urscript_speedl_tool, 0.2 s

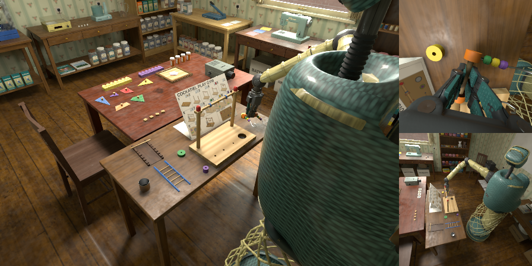R 332 901 1343, -13 99 -9, 39 -3 -92, 10. Base. Camera 977, 0 62 79, 100 0 0

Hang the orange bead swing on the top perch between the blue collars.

speedl(in_tool([-0.033, 0.047, -0.044, 0.00, -0.27, 0.69]), a=5)
rq_move(254)
set_base([0.000, 0.000, 0.00])
